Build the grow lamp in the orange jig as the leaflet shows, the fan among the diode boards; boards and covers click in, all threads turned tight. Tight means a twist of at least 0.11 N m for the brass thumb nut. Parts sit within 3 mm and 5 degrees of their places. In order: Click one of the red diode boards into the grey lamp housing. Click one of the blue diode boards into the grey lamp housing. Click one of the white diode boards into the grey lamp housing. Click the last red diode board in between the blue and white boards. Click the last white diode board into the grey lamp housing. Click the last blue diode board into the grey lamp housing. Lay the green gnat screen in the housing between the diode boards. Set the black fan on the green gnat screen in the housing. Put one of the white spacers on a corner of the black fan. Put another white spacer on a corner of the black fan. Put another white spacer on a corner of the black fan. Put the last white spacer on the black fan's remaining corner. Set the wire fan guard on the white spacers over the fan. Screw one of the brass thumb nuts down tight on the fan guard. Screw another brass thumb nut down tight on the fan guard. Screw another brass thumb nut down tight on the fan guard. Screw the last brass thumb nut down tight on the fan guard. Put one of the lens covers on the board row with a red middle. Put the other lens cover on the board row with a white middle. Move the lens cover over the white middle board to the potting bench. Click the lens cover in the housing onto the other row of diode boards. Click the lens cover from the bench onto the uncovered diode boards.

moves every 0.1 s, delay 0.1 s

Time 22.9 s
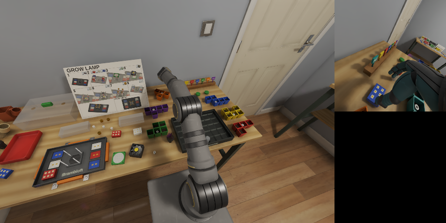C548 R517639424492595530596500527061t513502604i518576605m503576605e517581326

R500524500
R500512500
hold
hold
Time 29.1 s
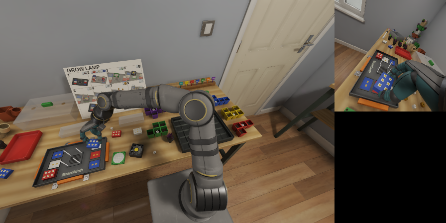C548 R419622313502595470400501495040t513514605i517565605m503566605e519563312

R483526474500482501500
R488541481500486501500
R494544489500492500500
R498537496
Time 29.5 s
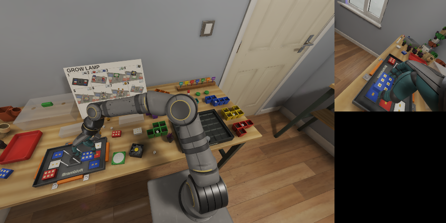C548 R414634305508595471403500475040t513514605i517565605m503566605e511571317

R501521499
R501509500
hold
hold
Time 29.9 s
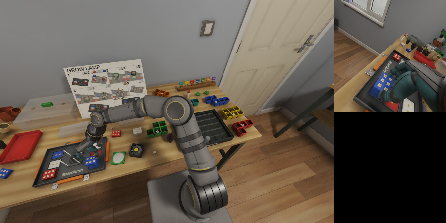C548 R414640305508595471403500475040t513514605i517565605m503566605e509573318

hold
hold
hold
R501498501
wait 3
R498501499499500500500
R496503497499499499500
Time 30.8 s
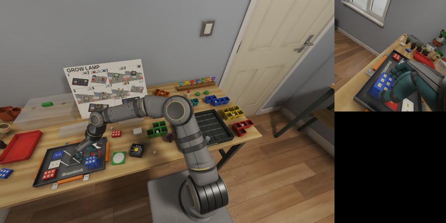C548 R414640305508595471403500475040t513514605i517565605m503566605e509573318

R496506498
R498508499
R500510500
R501511500
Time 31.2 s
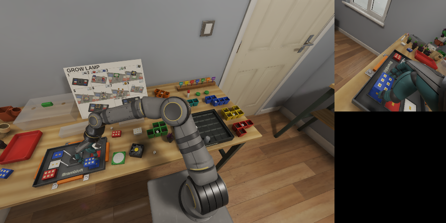C548 R413642304509595470403501474040t513514605i517565605m503566605e507575319

R501511501
R501509501
R501506501
R501503500
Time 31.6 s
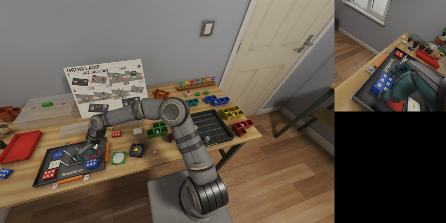C548 R413646305509595470403501474040t513514605i517565605m503566605e507577320

R501502500
R501503500
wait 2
R502498500
R504493500
R505488500
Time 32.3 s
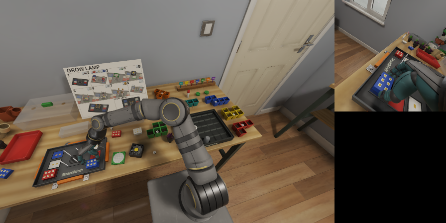C548 R413646304509595470403501474040t513514605i517565605m503566605e507576320

R505486500
R503490499
hold
hold
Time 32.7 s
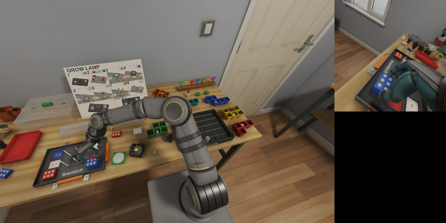C548 R414642304509595470403501474040t513514605i517565605m503566605e509574319

hold
R501498501499501501500
hold
R501502501
R500507501
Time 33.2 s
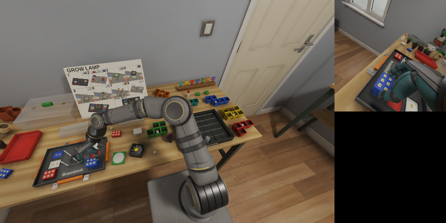C548 R414642304508595469403500475040t513514605i517565605m503566605e509574319

R500510501
R501508501
R501506500
R501504500
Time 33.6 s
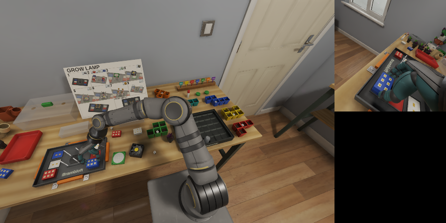C548 R414645304508595469403500475040t513514605i517565605m503566605e508576320

hold
R501501500
hold
hold
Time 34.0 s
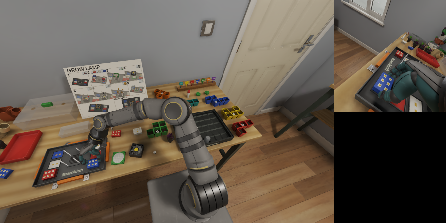C548 R414646304508595469403500475040t513514605i517565605m503566605e508576320

hold
hold
R501500500
R501501500
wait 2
Rt501521495i500486497m500492498
R501502500t500501500i500499500m500499500
R501501500t500499500i500501500m500501500
R501500500501500500500t500499500i500502500m500502500
